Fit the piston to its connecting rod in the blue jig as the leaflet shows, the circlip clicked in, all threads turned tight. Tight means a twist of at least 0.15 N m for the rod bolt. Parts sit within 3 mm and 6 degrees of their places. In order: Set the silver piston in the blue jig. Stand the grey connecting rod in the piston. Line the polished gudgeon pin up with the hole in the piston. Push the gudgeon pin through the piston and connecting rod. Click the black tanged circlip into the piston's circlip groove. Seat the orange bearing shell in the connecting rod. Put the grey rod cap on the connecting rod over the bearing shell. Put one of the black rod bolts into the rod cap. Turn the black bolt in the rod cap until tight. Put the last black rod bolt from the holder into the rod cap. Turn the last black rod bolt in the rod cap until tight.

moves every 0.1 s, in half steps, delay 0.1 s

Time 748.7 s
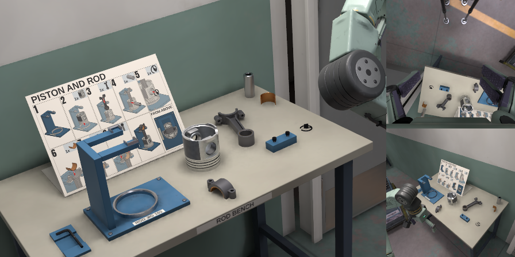C528 R588645587500600500433500426120e553629517

hold
R492504500501494501500
R480512501504484501500
R460526502510466504500
R442536501514450505500
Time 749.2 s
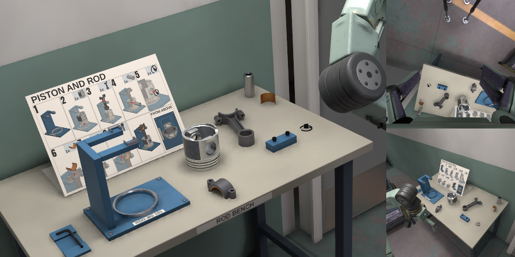C528 R585647588499600502439501421120e553629515

R428544502519438503500e508518429
R419546502521432503500
R414548502523430502500
R411550502525428499500
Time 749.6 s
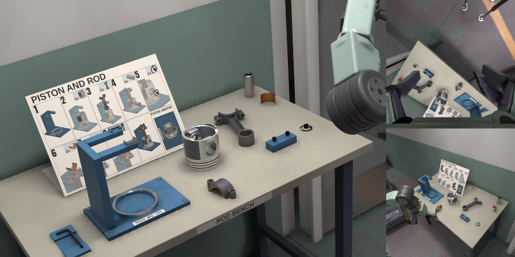C528 R572655588494599512473510404120e554633502

R412548501528430496500e499546445
R414548502527432495500e491556454
R419548502527438492500e495552458
R427544503525442493500
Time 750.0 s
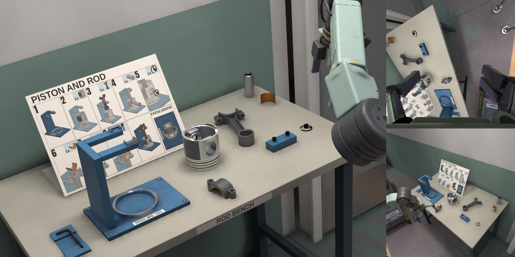C528 R551667589487595527530530409120e554642490

R443532502521456495500
R458524502515468495500
R473516500510480495500
R489506500
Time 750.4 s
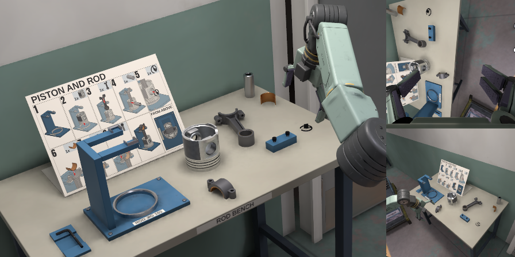C528 R540674589482592535556538427120e555648483

hold
hold
R500500500
R500494500
R500482500e501482499
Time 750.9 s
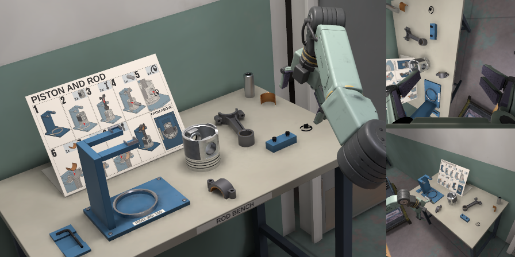C528 R540674589482592535558539428120e555649483

R500466500e501466499
R500462500e500460497
R500472500e499470499
hold
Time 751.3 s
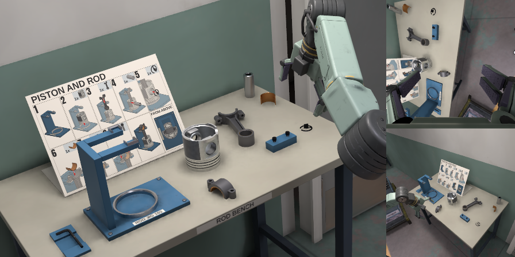C528 R540668589482592535557539428120e555643483

R500498500
hold
hold
hold
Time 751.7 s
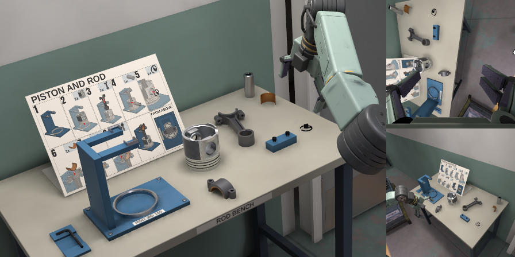C528 R540666589482592535557539428120e555641483

hold
B503497501
B507491503
B512484506
B516478509
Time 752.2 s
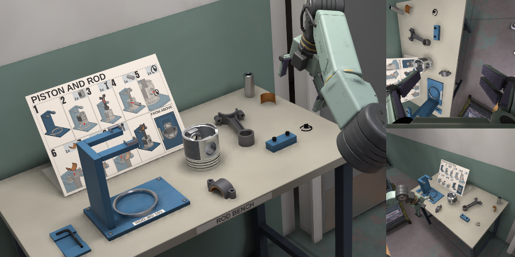C528 R539666591482592535558539428120e555641484

B520473511
B524468512
B527464513
B529461515
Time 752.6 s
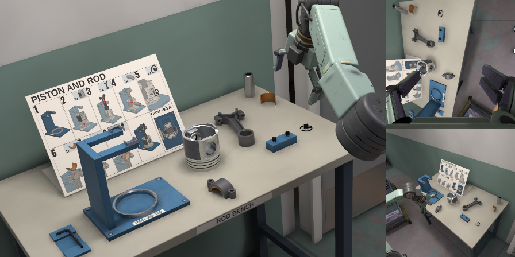C528 R537666601481592535560539430120e557641494

B531458516
B533457516
B533457516
B532458517
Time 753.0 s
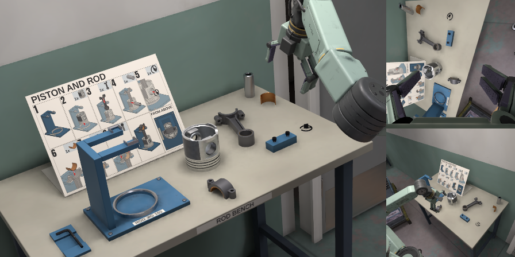C528 R535666615479592534563539433120e559641510

B531459516
B529461515
B527464514
B524469512
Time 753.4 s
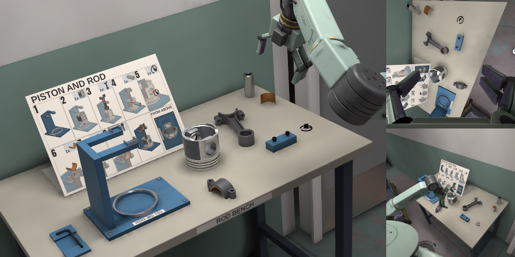C528 R530667632478592532566539436120e559641527

B521473510
B516479508
B511484506
B507490504
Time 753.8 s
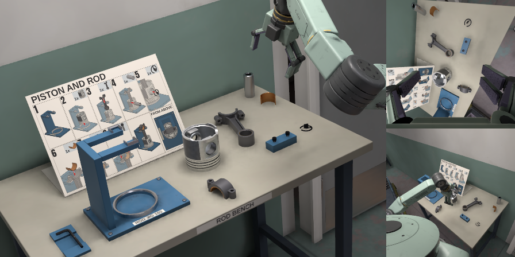C528 R527666641477592532568539438120e559641538

hold
hold
hold
hold
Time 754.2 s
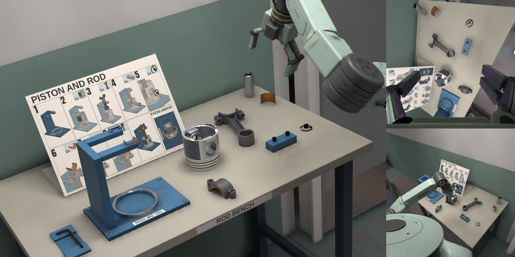C528 R527666643476592532568539438120e559641540

hold
R490508499504492498500
R476516497508482497500
R457526493517468494500
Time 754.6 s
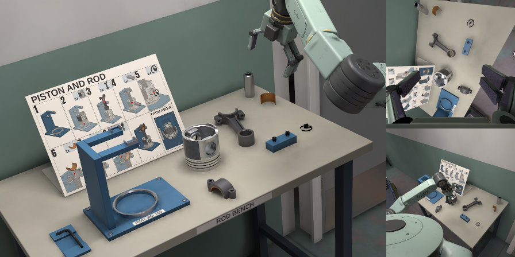C528 R526667643476592532569539440120e560642540

R440532491527456492500
R426540489532446489500
R419544488535442486500
R416548488538442483500
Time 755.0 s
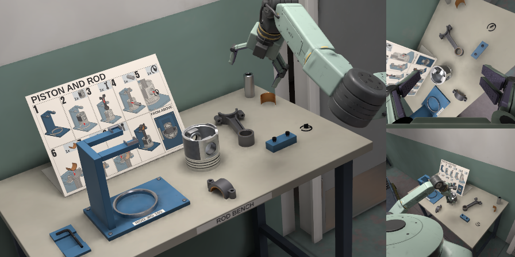C528 R515673641471587539586542470120e561647536

R416552488539444484500
R413558488540444483500
R413564491540444480500
R416570494542450478500
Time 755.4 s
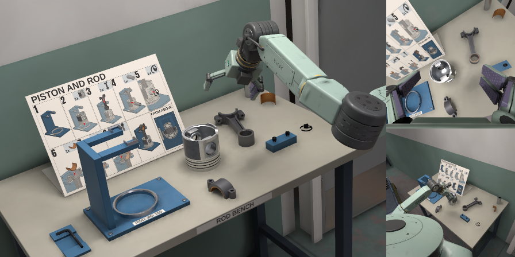C528 R497684639464579549593532518120e561658532

R419576496540454480500
R432576500532462483500
R449566505524474486500
R469548507515484492500
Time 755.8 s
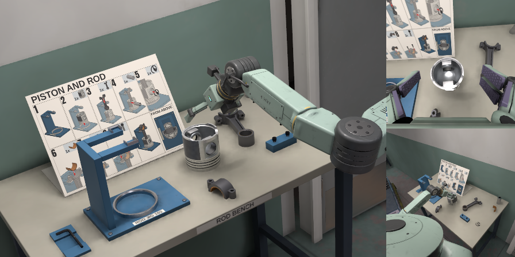C528 R479701638458571557584506555120e559673532

R480532504508490497500
R490516502
hold
hold
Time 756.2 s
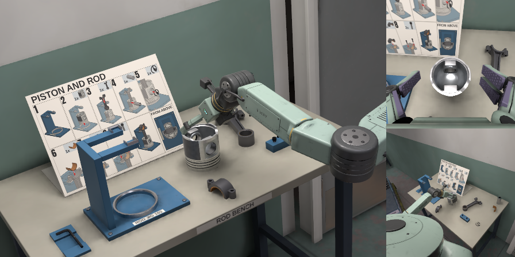C528 R476707639456569558580500560120e558679533

hold
R497516506501498499500
R492534512503498500500
R489550515
R489554515
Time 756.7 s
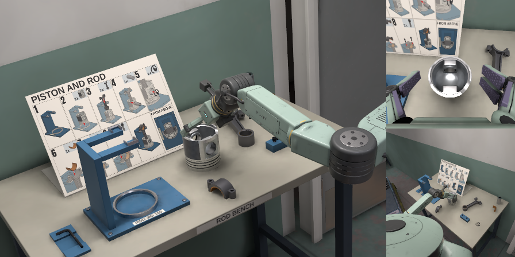C528 R475710640456568558580499561120e557681534

R492544512
R495532509500500500470
R496518504
R499510501
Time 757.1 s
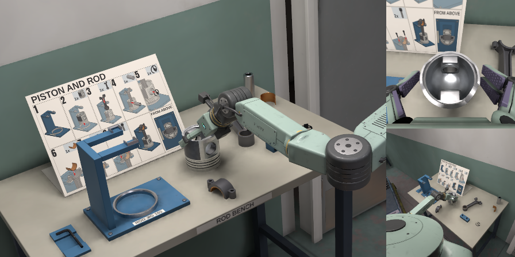C528 R473720643456568559580499560120e556685536

hold
hold
hold
hold
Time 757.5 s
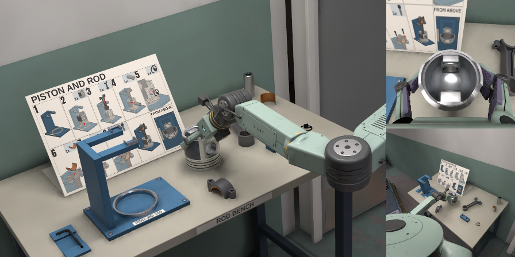C528 R473721643456568559580500561102e556686536

hold
R501480501
R500458500499498499500
R492432488500482500500
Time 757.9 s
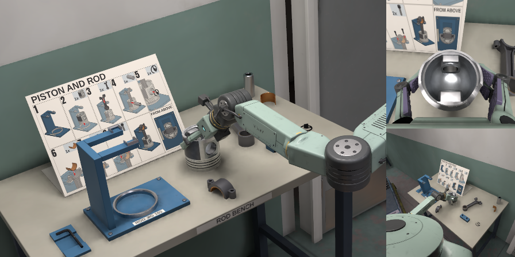C528 R473721643456568559580500561102e556686536

R486422471500464503500
R481434455500448503500
R478454450500438500500
R475472444501430501500
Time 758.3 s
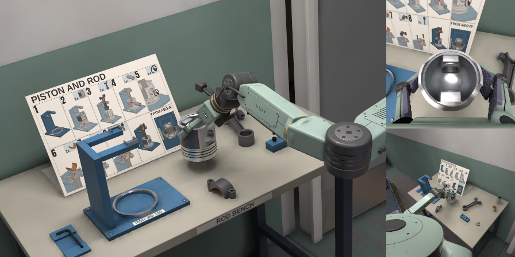C528 R470709638444569546564500577102e556676535

R472482442500428503500
R472492442501430501500
R468496438500428500500
R466502436500428500500
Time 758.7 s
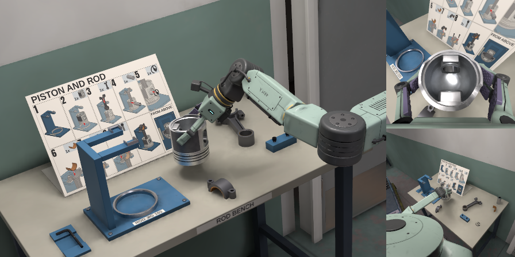C528 R465706626428569513518500598102e552671539

R460504434499428501500
R452506428499430501500
R443506426499436501500
R438506432500456500500
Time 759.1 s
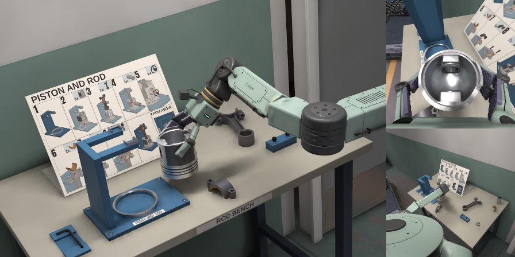C528 R456708613431569476467500594102e544670550

R437504442500474500500
R439502452
R442502457499496501500
R442502460
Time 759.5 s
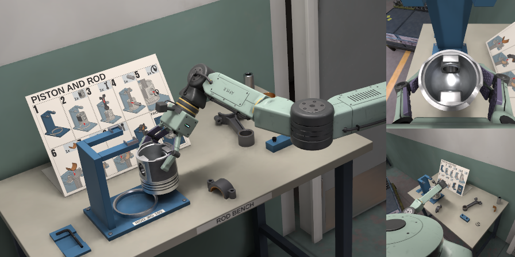C528 R443711600439569461447500585102e541671557

R445502463
R452500467
R461498472
R480496484
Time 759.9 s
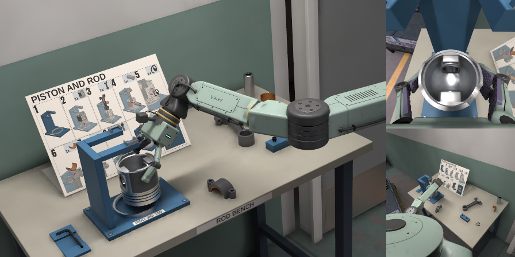C528 R432713594439569461446500584102e539673560

hold
hold
R501490499
R501492499
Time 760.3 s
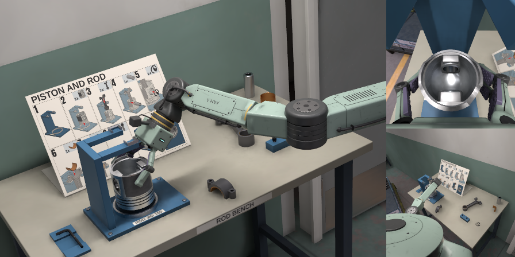C528 R428713591439568461446500584102e538673561

R500496497
R501500496
R501506496
R503510500
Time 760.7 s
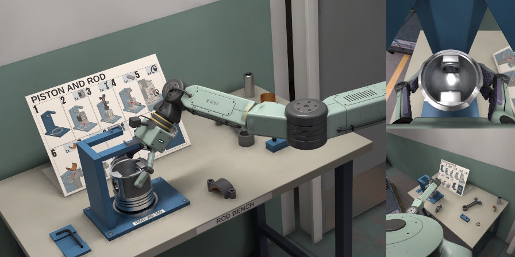C528 R427714590438568461446500584102e538673561

R504510501
R503512500
hold
R503496500
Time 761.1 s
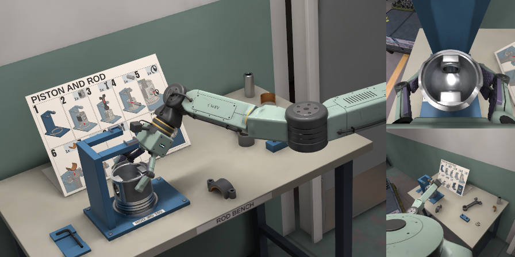C528 R427718590438568461446500584102e539675561

hold
hold
R501498499499500499518
hold
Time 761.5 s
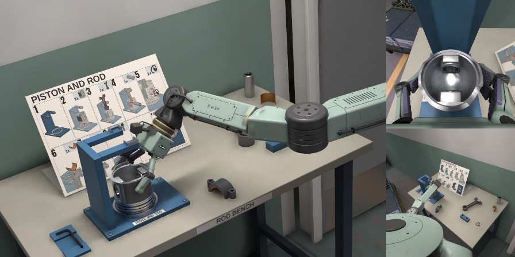C528 R427718590438568461446500584102e539675561

hold
hold
hold
hold
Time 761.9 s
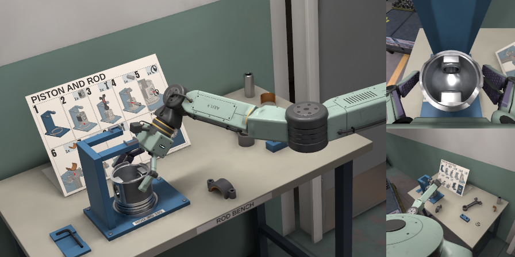C528 R427717590439568460446500584120e538675561

R500500500
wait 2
R517494511
R538490524
R555484535
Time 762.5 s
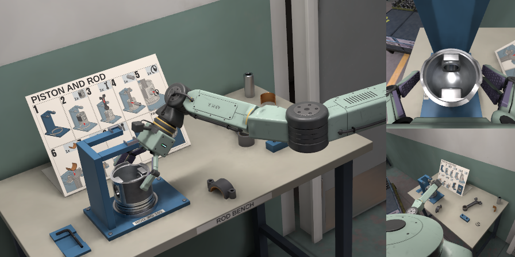C528 R430717591439568461446500584120e539675561

R560484539
R565484544500502497500
R566484547497504494460
R570484562488510484460
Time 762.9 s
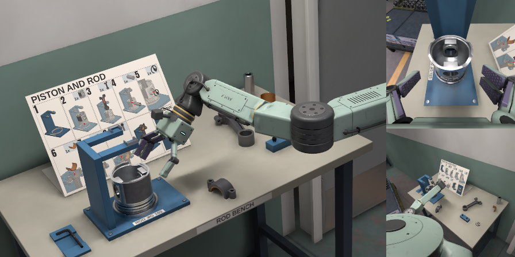C528 R443714600438568461448501585120e541673556

R577488579480520471460
R579490594476528461460
R578490599473534453460
R574490603471540449460e478452575
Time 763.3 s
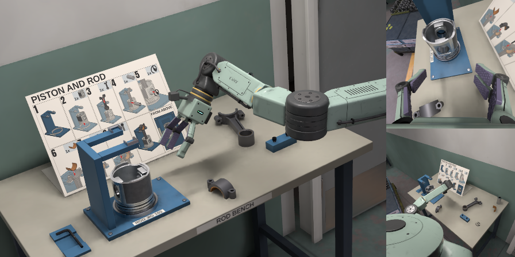C528 R458711616446575460464522591096e538668562

R571492600472544447460e484428583
R565492598477544449467e488432587
R562494598479544446500e492446591
R559498595482546446500e492466594
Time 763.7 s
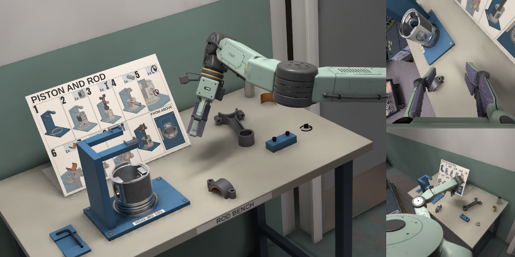C528 R471709634461582459500544590064e535656578

R558500594484548447500e495482591
R555502594488548448500e500486592
R552506591489548449500e501498591
R550512590492550449500e504504593
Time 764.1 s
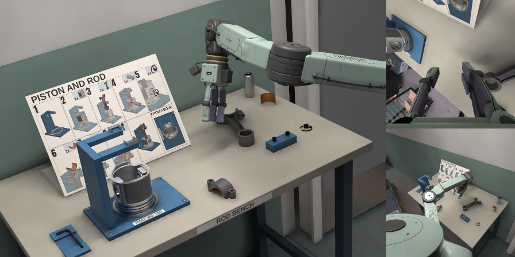C528 R484709656482589459551544573050e534651597

R549518586495548449500e509510590
R549524586498548449500e514514594
R546530580501546452500e516520589
R537534566503540462500e517518576
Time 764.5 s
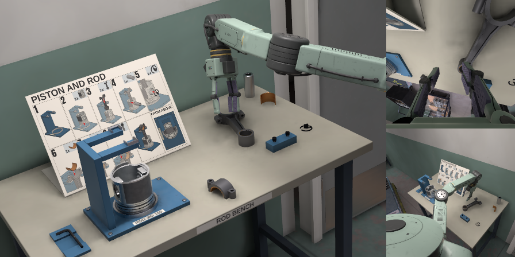C528 R495714674501591459585521548050e536652617

R530536553503532470500e515522560
R523532537503522479500e510522542
R515522522504512487500
R506510511503506494500
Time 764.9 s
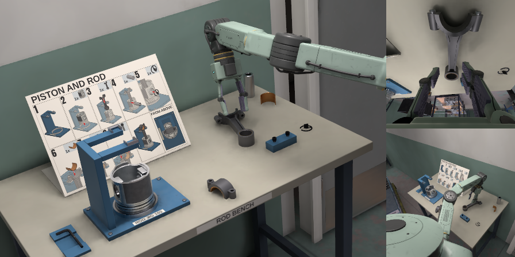C528 R500720684511590459596502529050e539657631

hold
hold
hold
R499516501
R499534501
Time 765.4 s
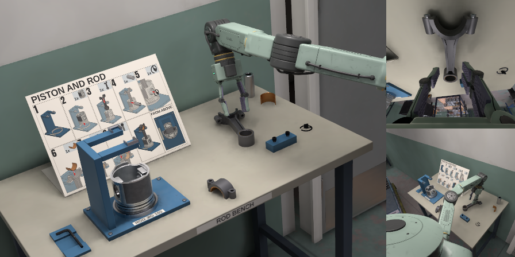C528 R501721685512591459596500528050e539658632

R499548501
R501550501
R501542501
R500532500500500500460
